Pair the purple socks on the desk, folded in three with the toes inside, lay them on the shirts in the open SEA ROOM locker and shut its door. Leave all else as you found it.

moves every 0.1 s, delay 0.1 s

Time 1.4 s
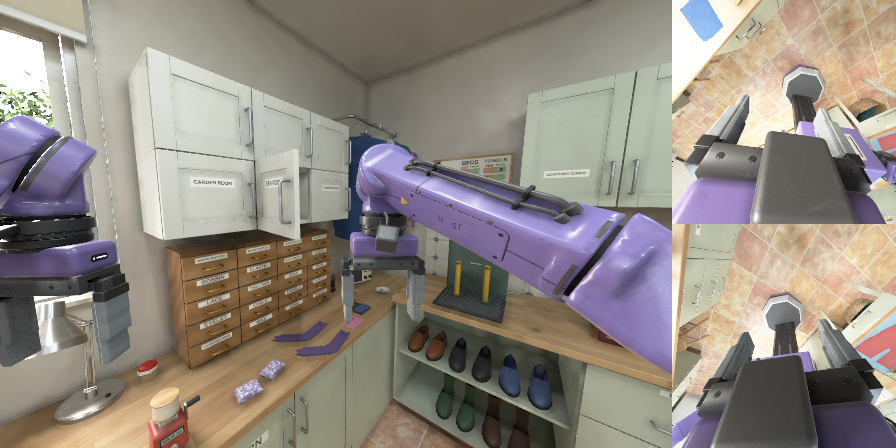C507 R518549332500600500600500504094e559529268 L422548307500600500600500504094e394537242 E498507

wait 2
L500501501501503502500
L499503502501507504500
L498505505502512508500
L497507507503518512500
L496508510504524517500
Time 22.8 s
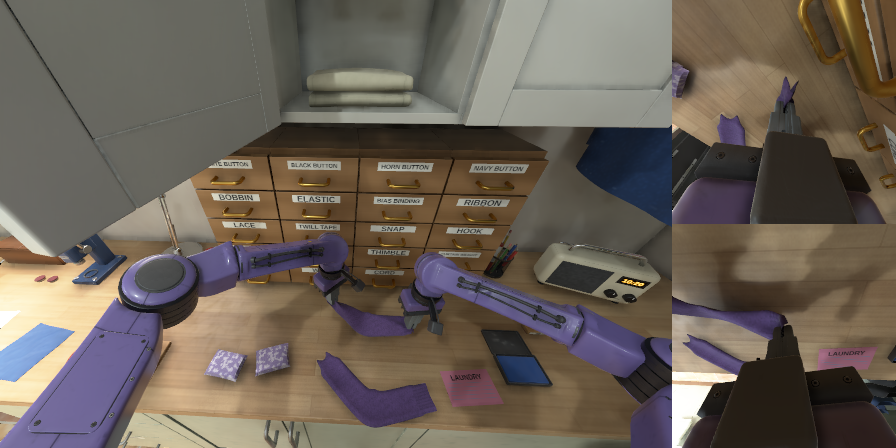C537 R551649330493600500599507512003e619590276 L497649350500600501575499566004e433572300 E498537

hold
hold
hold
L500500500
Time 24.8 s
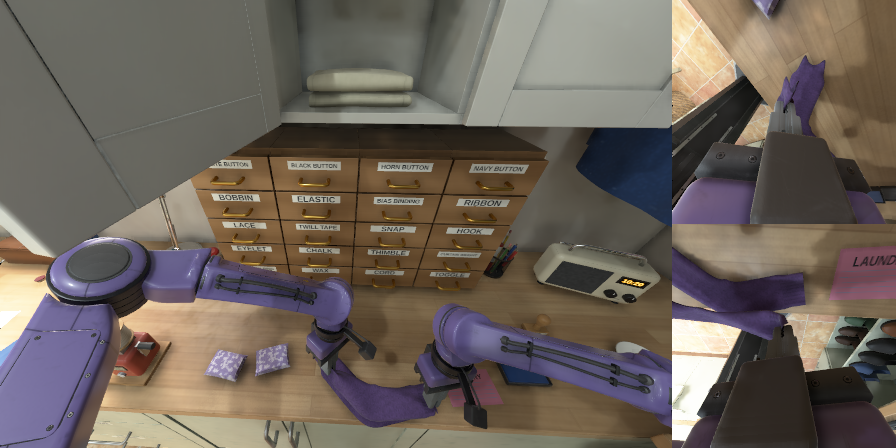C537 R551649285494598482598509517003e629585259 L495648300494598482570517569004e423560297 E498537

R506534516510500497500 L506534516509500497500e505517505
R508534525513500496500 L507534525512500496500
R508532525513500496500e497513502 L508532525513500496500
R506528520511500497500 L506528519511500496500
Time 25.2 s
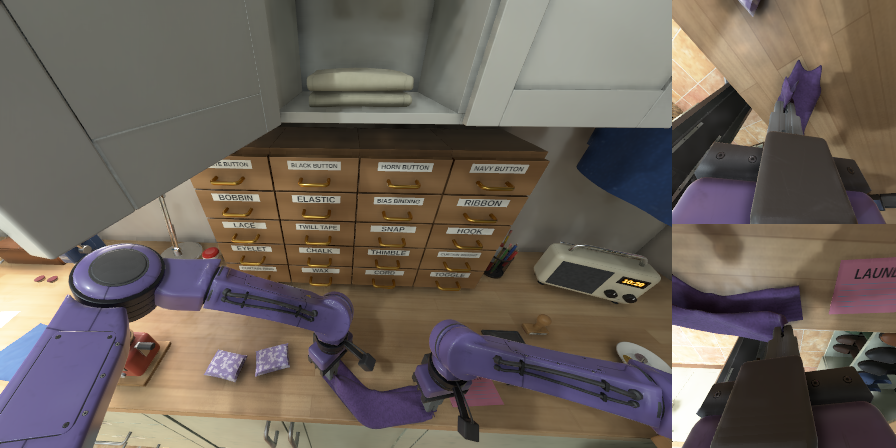C537 R552659288497600491598504518003e629587258 L496659303497599490570509570004e424565297 E498537

R504524512508500498500 L504524512508500498500
R502521507 L502521507505500498500
R501519503503500499510 L501519503503500499512
R502515502502500499508 L501515501
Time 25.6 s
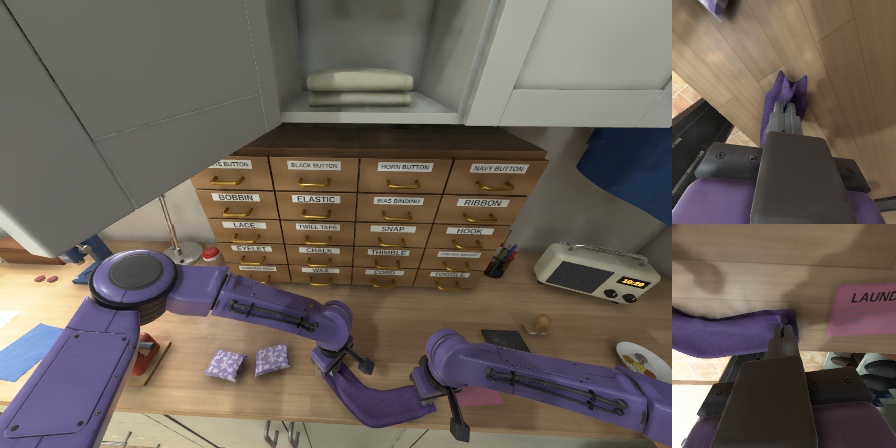C537 R553666292500600499598501518005e628591259 L498666307499600499571501571005e426568299 E498537

R504509501501500500509 L500509501501500500516
R506504501
R508503501500500500521 L499503500500500500516
R508503502
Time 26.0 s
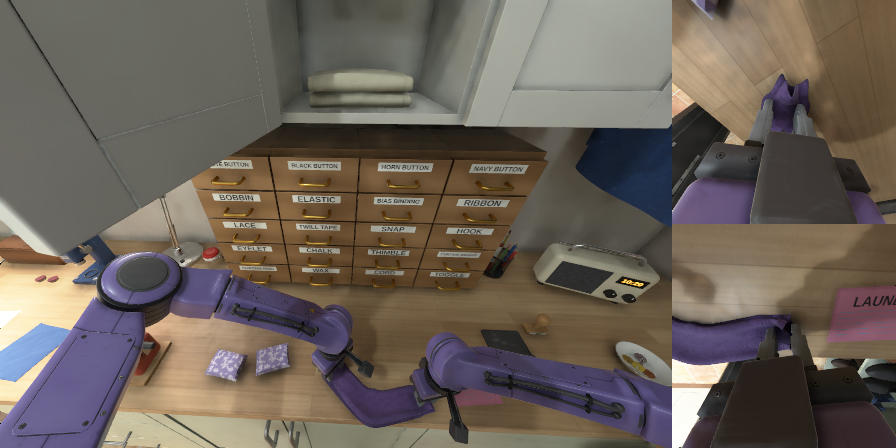C537 R555669293500600500598500518032e628591259 L498669308500600500571500571044e427570299 E498537

R509502502
R511495503 L499495501e496499499
R515484503 L498485502500501501505e494494498
R521477504499500501500 L496479505500506501500
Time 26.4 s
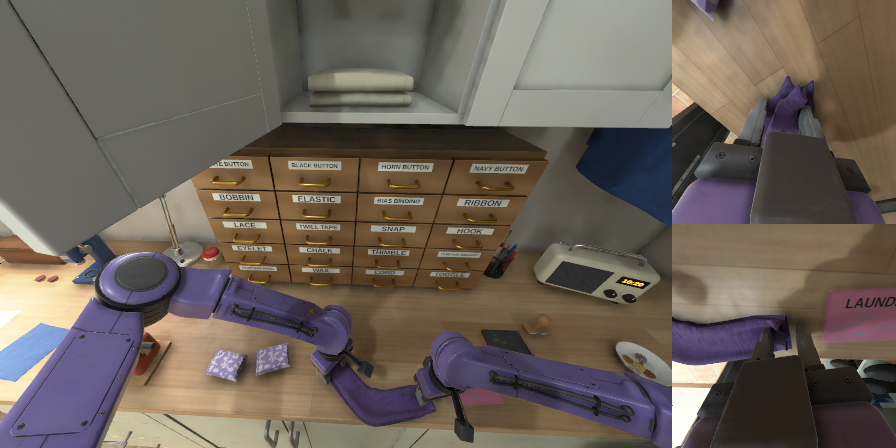C537 R557668293500600500598500519033e629590257 L498668308500600500571500571052e427570299 E498537

R527473505499500502505 L492476508500512500505
R532475505499500503500 L489479511500517500500
R535477506499500504500 L486481513500521500500
R536479507499500504500 L489486511500529500500e486503497
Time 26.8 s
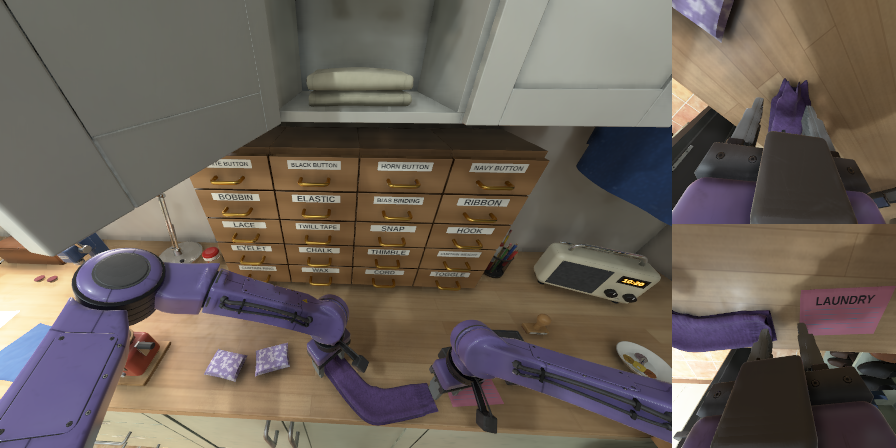C537 R565660294497600499598503519038e632585249 L495661310500600500579500562057e423567298 E498537

R537480507499500504500 L493491507500540500500e487508498
R529484505500500503500 L497497503500549500500e489513499
R518490503500500502503 L499499501500555500500
L500500500500557501500e494515500
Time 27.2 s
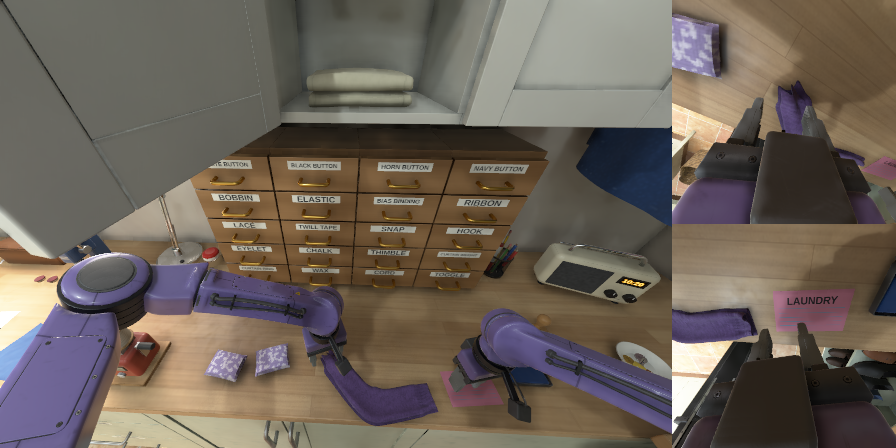C537 R576655296493600499598507519039e634579238 L493659312500600500597499525057e418568297 E498537

R503499501 L500500500500558501500
L500501500500558500500e495518500
L500500500500558500500
L500501500499549498500e491516498
